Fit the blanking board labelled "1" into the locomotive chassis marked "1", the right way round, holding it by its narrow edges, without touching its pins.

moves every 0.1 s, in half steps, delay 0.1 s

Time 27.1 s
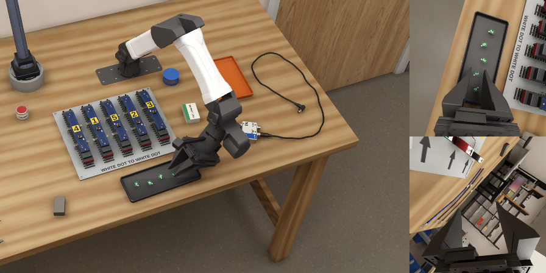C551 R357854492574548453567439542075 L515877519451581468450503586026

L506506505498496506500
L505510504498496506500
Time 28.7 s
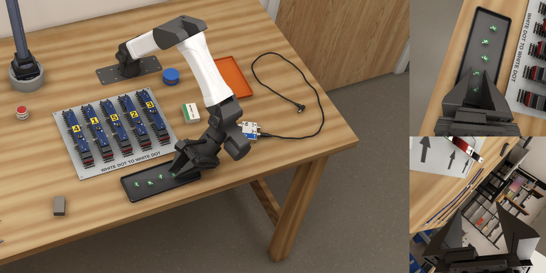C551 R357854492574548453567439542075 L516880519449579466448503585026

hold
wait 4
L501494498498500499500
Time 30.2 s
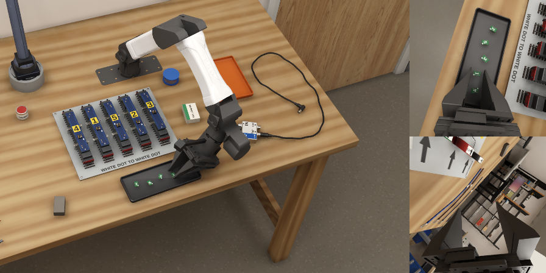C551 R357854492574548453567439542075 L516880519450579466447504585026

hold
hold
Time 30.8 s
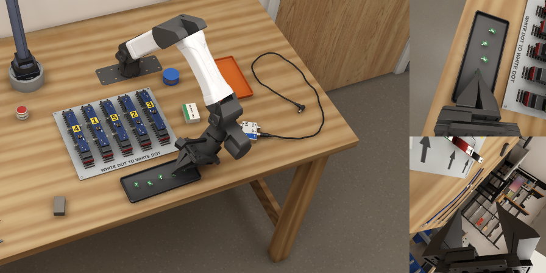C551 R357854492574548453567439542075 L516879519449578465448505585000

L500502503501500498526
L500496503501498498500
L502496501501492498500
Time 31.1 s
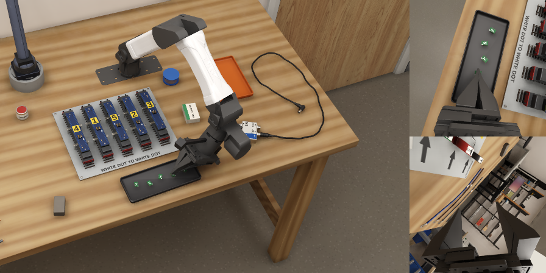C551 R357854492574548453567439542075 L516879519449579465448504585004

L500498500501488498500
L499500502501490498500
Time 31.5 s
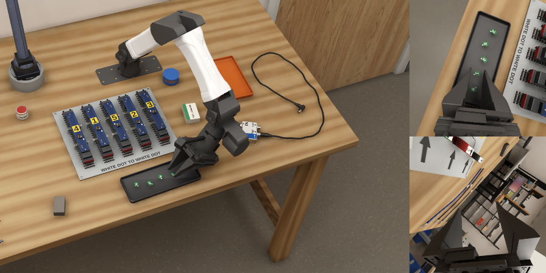C551 R357854492574548453567439542075 L516878519451579462443504582026

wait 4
L501506498
L501512498501498498500
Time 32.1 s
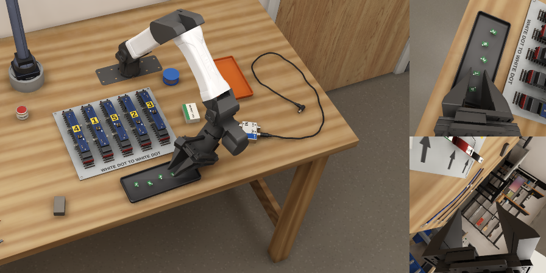C551 R357854492574548453567439542075 L516878520451579462443504582026

L503514500
L503512500500498500500
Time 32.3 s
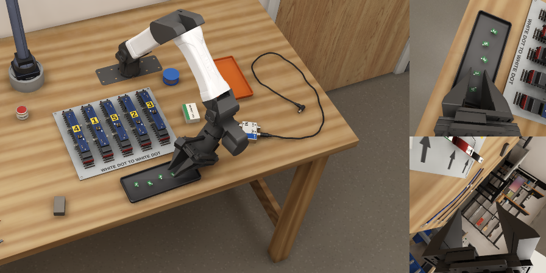C551 R357854492574548453567439542075 L516879519452579462443504582026

hold
hold
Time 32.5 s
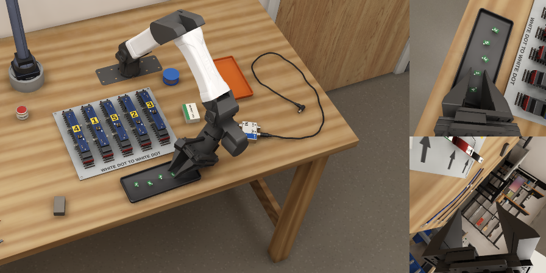C551 R357854492574548453567439542075 L516880519452579462442504581026

hold
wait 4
L500502500500500500491
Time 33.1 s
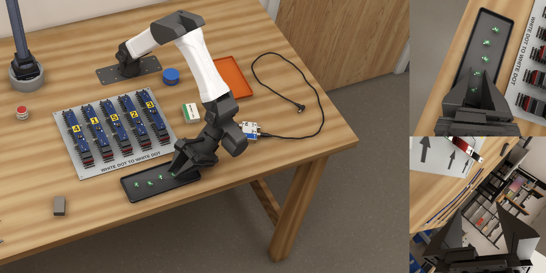C551 R357854492574548453567439542075 L516880519452579462442504581026

hold
L498500499500500500491
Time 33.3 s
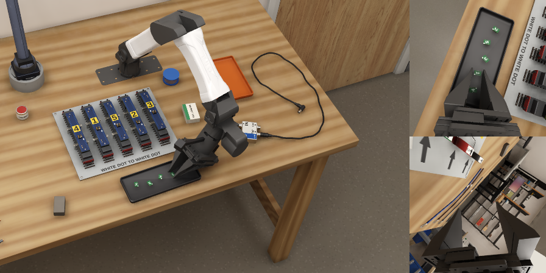C551 R357854492574548453567439542075 L516880520452579462442504581017

hold
L500502500500500500494
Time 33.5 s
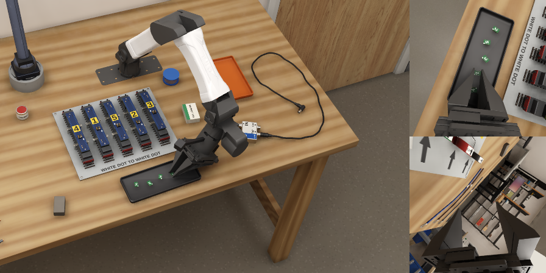C551 R357854492574548453567439542075 L516880519452579462442504581014

hold
L501500498500500500494
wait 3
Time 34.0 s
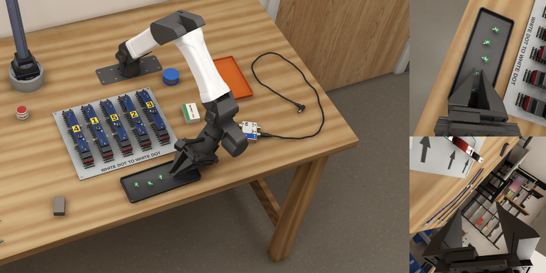C551 R357854492574548453567439542075 L516880519452579462442504581014

L499490502
L493474505
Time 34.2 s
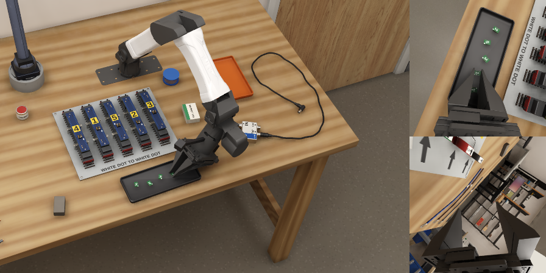C551 R357854492574548453567439542075 L516880519452579462442504581014

L474454512500504500500
L452440525502506501500
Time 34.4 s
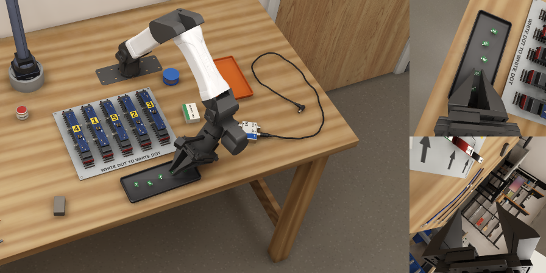C551 R357854492574548453567439542075 L515877520452579462442504582014

L424440540502508501500
L402448553504510501500
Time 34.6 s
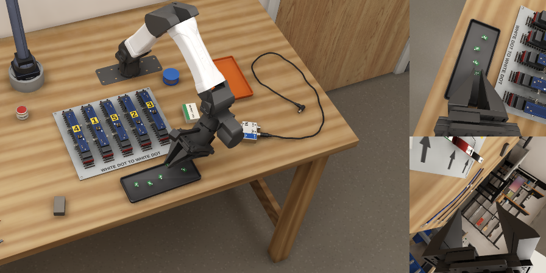C551 R357854492574548453567439542075 L510871522451579464444503583014

L387462558504512501500
L381472562504512501500
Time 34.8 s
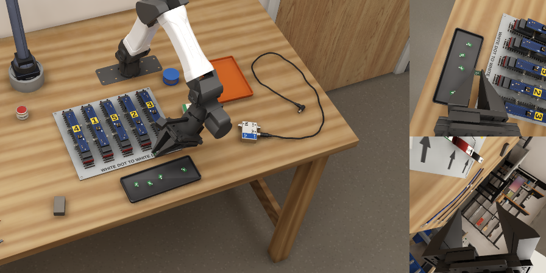C551 R357854492574548453567439542075 L500867527449579466447503585014

L383484563504512501500
L386494563503512500500
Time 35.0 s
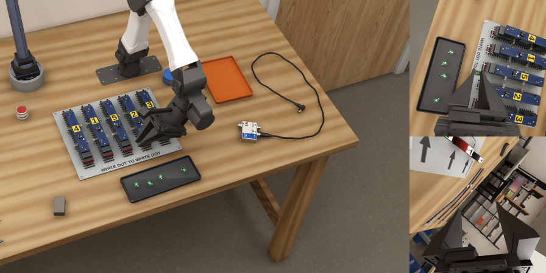C551 R357854492574548453567439542075 L489864533447579469451501587014

L394504559502510501500
L403510554502508501500
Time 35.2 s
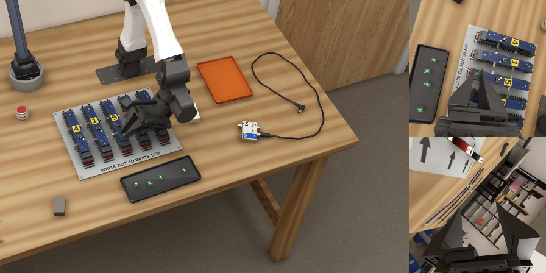C551 R357854492574548453567439542075 L478864539446579472454501589014

L421514546503508500500
L440516536503506500500
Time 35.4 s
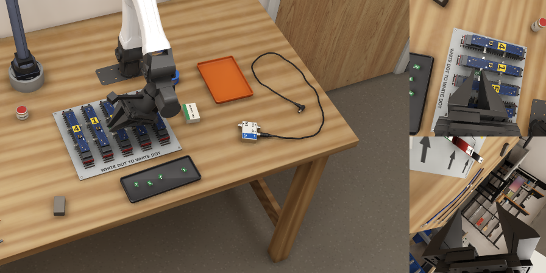C551 R357854492574548453567439542075 L469865544445579474457500590014

L462518523
L478518513500502500500
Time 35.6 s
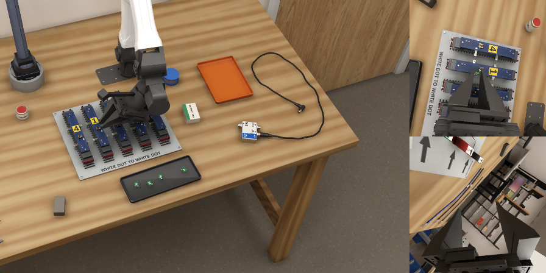C551 R357854492574548453567439542075 L464866547444579475458499591014

L489512507
L496506502
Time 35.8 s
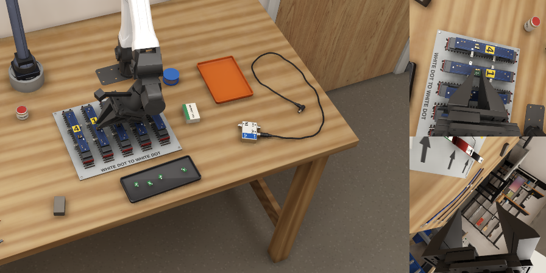C551 R357854492574548453567439542075 L462868548444579476459499591014

hold
hold
hold
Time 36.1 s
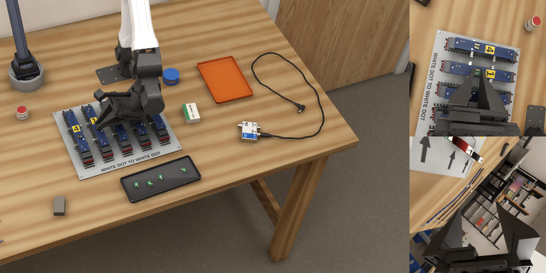C551 R357854492574548453567439542075 L462868548444579476459499591014

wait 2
L500504500
L498504499500500503500
L498506499
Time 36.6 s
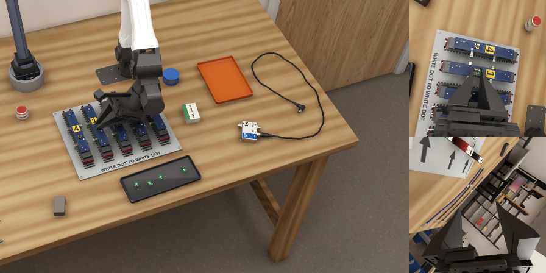C551 R357854492574548453567439542075 L462868548444579476459499591014

L497506500
L500508503501498498500
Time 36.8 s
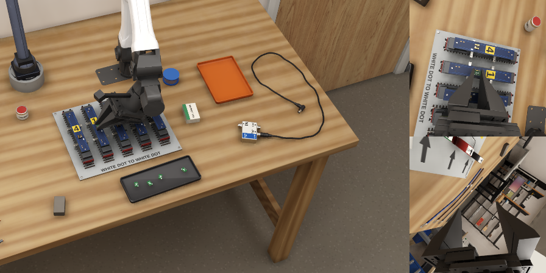C551 R357854492574548453567439542075 L461869548443579476459499591014

L503508503504498495500
hold
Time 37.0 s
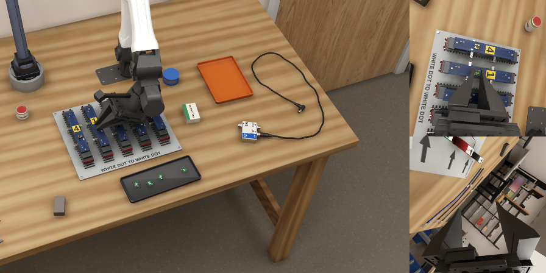C551 R357854492574548453567439542075 L461869548443578475459499591014

L506510502
hold
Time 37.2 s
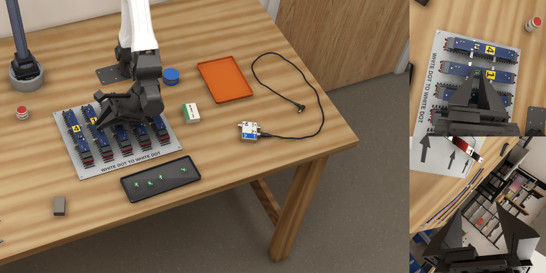C551 R357854492574548453567439542075 L461869548443579476459498591014

L507510504
L506508505
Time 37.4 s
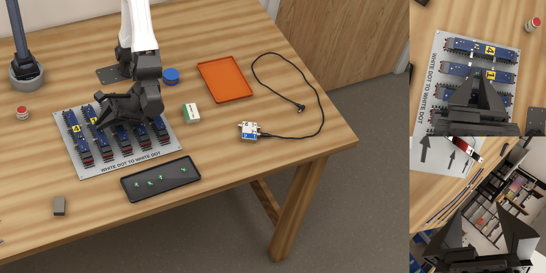C551 R357854492574548453567439542075 L461869548443578476459498591014

L502508507
hold
L503508503
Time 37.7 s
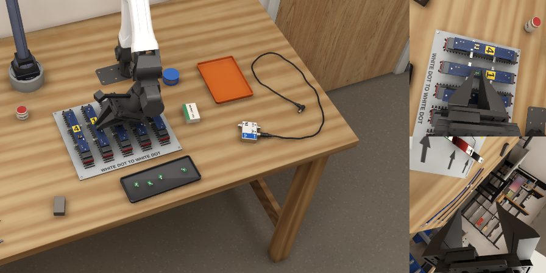C551 R357854492574548453567439542075 L461869548443578476459499591014

hold
L506508502
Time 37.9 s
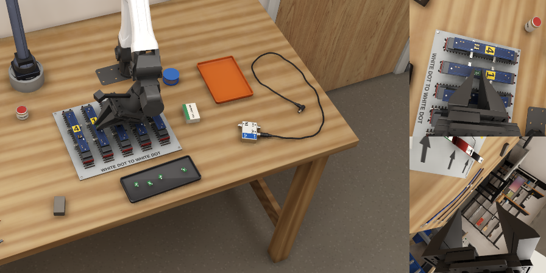C551 R357854492574548453567439542075 L461869548443578475459499591014

hold
L505508504
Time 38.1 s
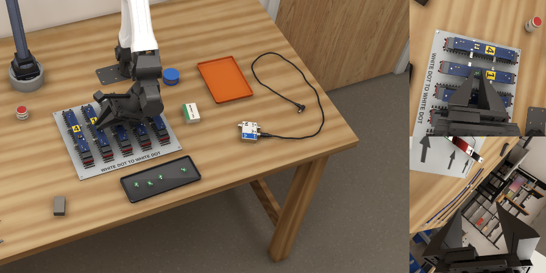C551 R357854492574548453567439542075 L461869548443579476459498591014

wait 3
L511518509506500490500
L515532516512500484500
L523544522515498479500
L529554530521498473500
